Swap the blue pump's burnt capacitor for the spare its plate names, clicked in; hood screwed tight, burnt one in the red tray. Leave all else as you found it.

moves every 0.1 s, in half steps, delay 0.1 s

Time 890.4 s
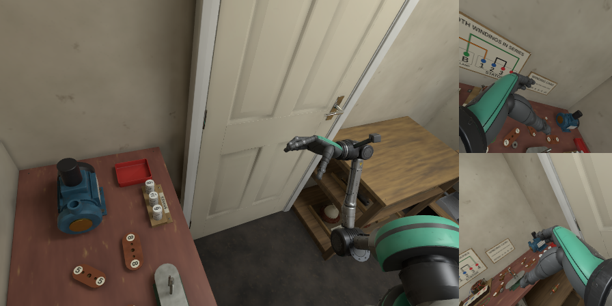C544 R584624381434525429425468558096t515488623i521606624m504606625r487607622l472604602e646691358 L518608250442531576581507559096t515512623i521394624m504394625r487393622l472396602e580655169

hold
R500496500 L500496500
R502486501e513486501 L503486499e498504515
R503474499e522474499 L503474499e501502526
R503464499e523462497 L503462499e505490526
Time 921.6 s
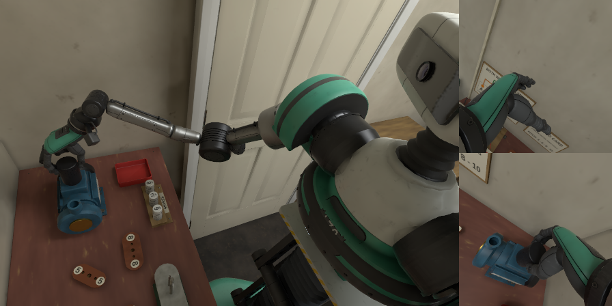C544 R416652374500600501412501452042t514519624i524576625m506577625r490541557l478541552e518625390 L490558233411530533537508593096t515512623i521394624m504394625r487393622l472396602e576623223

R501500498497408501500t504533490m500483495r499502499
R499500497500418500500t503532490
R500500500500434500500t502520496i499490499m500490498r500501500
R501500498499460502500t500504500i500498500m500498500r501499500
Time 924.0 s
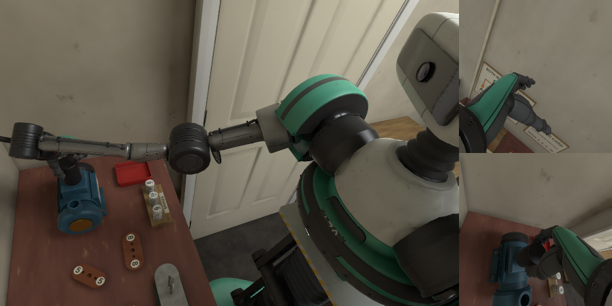C544 R416652374500600500505500600047t515516624i524578625m506577626r490540566l479539560e501605359 L490558232411530533537508593096t515512623i521394624m504394625r487393622l472396602e576623223

R500498500500444500500t503530492i499486497m500487495r500500497
R502498501500426500500t503538488i498480496m500482494l501500497
R502498501500410500500t503536488r500500497
R500496500499396502500t503538487i498479495m500480494r500500497l501501497
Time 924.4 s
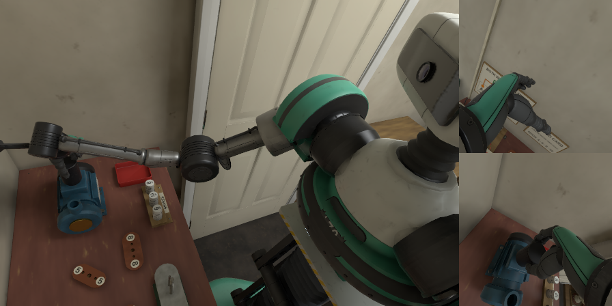C544 R416652374501600499463501593043t516519624i524577625m506577625r490540563l479539557e507617364 L490558232411530533537508593096t515512623i521394624m504394625r487393622l472396602e576623223

R500496500501390503500r500500497
R500496500501388503500r500500497l500500498e545532576
R501496498500388500500r500500497l500500498
R501496498500388500500
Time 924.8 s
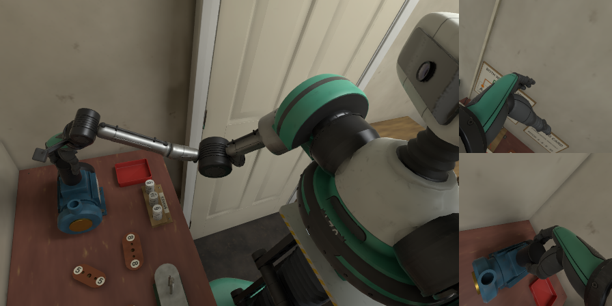C544 R416652374501600500407500537042t515519624i524577625m506577625r491540559l479540554e518628377 L490558232411530533537508593096t515512623i521394624m504394625r487393622l472396602e576623223

R501494498499388502500t503536488i498480496m500481494r499501498l500501498
R500494500497388501500
R499496502497388501500t503534489i497481496m500482495l500501498
R499496502497390501500t503533490i497482496r500501499
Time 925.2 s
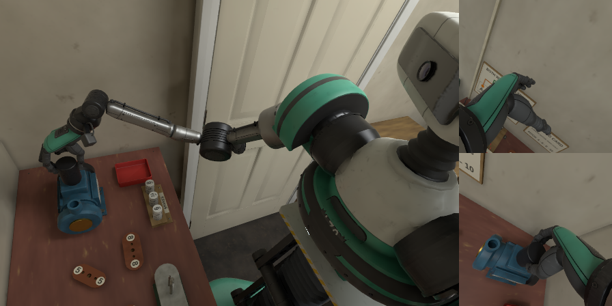C544 R416651374501600501410501457042t515519624i525576625m506577625r490540557l478541552e518625390 L490558232411530533537508593096t515512623i521394624m504394625r487393622l472396602e577623223

R499496502497402501500t503532490m500483495r500502499l500501499
R499496502497414501500i498483496
R500496500500428500500m500484495
R501496498500454500500
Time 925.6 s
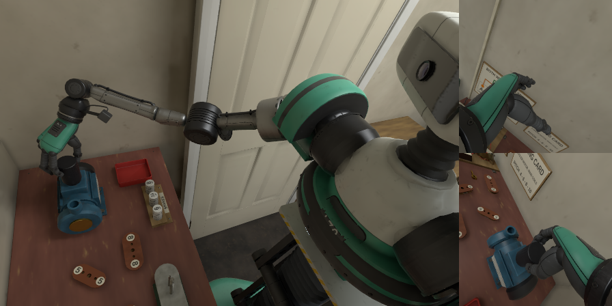C544 R416651374500600500458500409043t515519624i524576625m506576625r490542556l478542551e507610391 L490558232411530533537508593096t515512623i521394624m504394625r487393622l472396602e577623223

R501496498500478500500
hold
hold
hold
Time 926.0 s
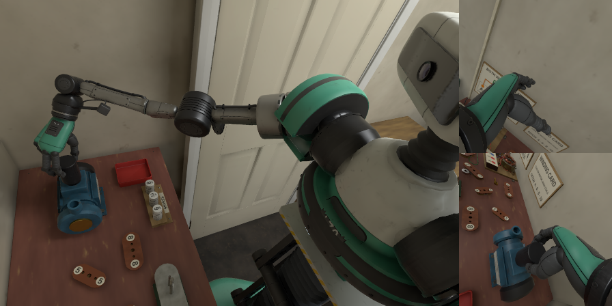C544 R416650374500600500473500404043t515519624i524576625m506576625r490542556l478542551e501601387 L490558232411530533537508593096t515512623i521394624m504394625r487393622l472396602e577623223

hold
R500478500500508500500t502530492i498484497r500501499
R500452500500518500500t502528492i498485497m500486496
R502430501500526500500t502526494i498486498
R505424499500530500500t502525494i498487498m500487497
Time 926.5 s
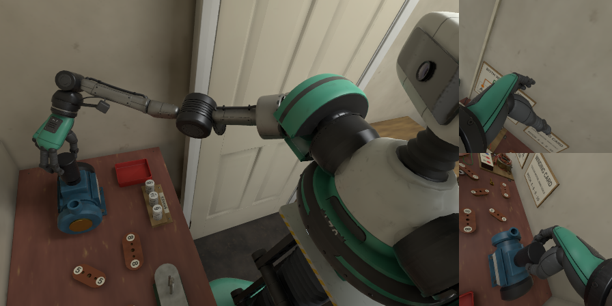C544 R416646374500600500467500406043t515519624i524576625m506576625r490543556l478542551e503603389 L490558232411530533537508593096t515512623i521394624m504394625r487393622l472396602e577623223

R519438481498532499500t502524494m500488497
R533462457498536499500t502523494i498488498
R550486437500538500500t502523495m500489497e548574498
R561502422500538500500t501522495
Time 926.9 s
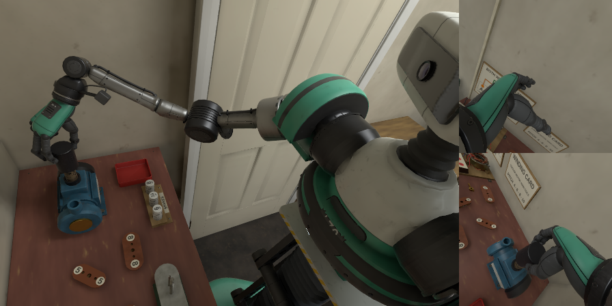C544 R420633370500600500445500416043t515518624i524576625m506576625r490543556l478542551e509611393 L490558232411530533537508593096t515512623i521394624m504394625r487393622l472396602e577623223

R566510418498536499500
R565512420498536499500i498489498
R559518426498538499500
R553526432498538499500
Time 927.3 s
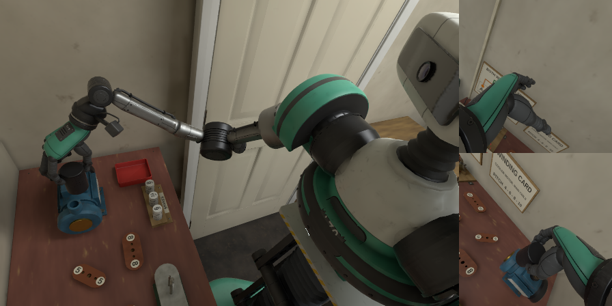C544 R433635353500600500424500435043t515518624i524576625m506576625r490543556l478542551e520626390 L490558232411530533537508593096t515512623i521394624m504394625r487393622l472396602e576623223

R548540440500538500500
R541552448500538500500
R535572453498536499500
R530588462498536499500
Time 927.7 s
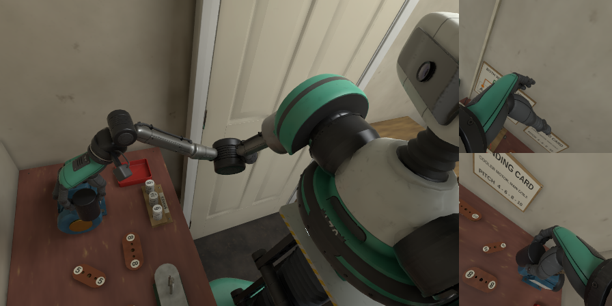C544 R443643340499600500409499459043t515518624i524577625m506576625r490543556l478542551e530635385 L490558232411530533537508593096t515512623i521394624m504394625r487393622l472396602e576623223

R521600473501534498500
R512604484501532498500
R506606490500530500500
R505602491499528502500
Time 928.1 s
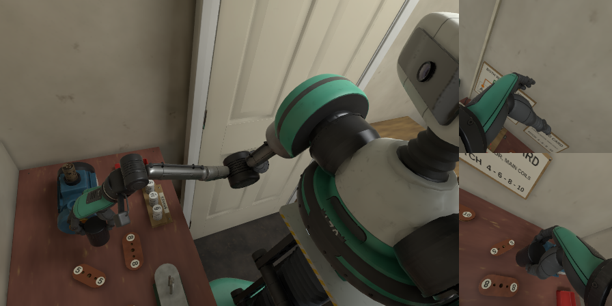C544 R448664334501600500401500483043t515518624i524577625m506576625r490543556l478542551e541642380 L490558232411530533537508593096t515512623i521394624m504394625r487393622l472396602e576623223

R507586492500524500500
R506566494500518500500e508504498
R501548498500510500500e499498509
R499536502502504501500e500500504
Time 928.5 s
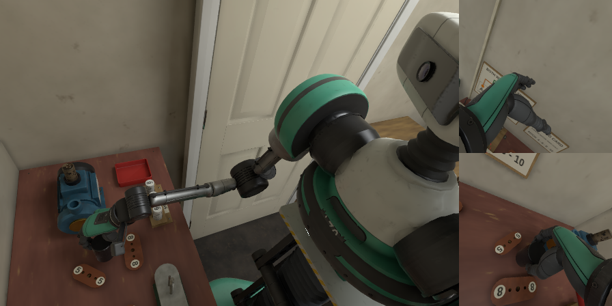C544 R449683332500600499400500501043t515518624i524577625m506576625r490543556l478542551e546644376 L490558232411530533537508593096t515512623i521394624m504394625r487393622l472396602e576623223

R500528500e503500499
R501526498500500500500
R500514500
R502508501
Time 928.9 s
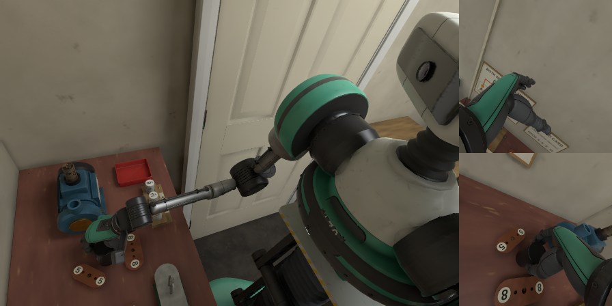C544 R449689333500600500400500503043t515518624i524576625m506576625r490543556l478542551e546644377 L490558232411530533537508593096t515512623i521394624m504394625r487393622l472396602e576623223

hold
hold
R502506501t501511498i499494499m500495499
R502504501t500501500i500501500m500500501
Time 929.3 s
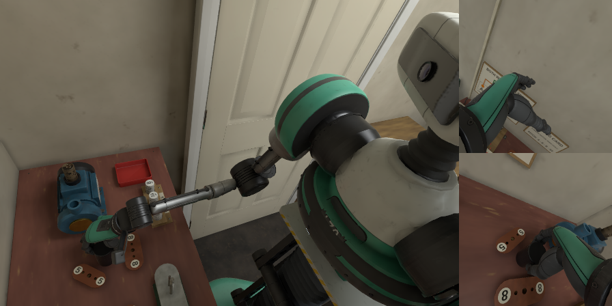C544 R449689333500600500400500503045t515517624i524577625m506577625r490543556l478542551e546644377 L490558232411530533537508593096t515512623i521394624m504394625r487393622l472396602e577623223

R500502500t500499500m500501500
R500500500t500499500i500501500m500501500
R502498501t500498500i500502500m500502499
R502492501t500498500i500503500m500503500
R499472502t500492500i500508500m500508500r500498504l501498502
R499446502t500496500i500503500m500503500l500499503
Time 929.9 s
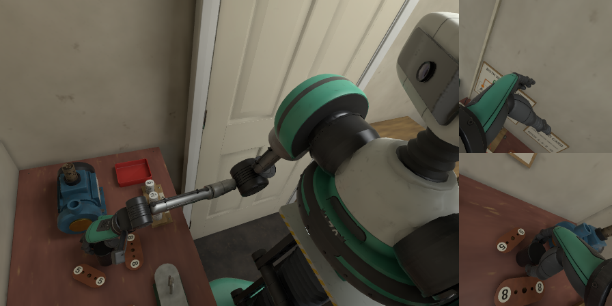C544 R450689333500600500400500503050t515515624i524580625m506580625r490543556l478542551e547644377 L490558232411530533537508593096t515512623i521394624m504394625r487393622l472396602e577623223

R497420505493504500500r500498507l501498506
R494402510486508501500i500498500m500498500l500499504
R491394518479512504500r500499504
R488394523475514503500r500500502l500500502
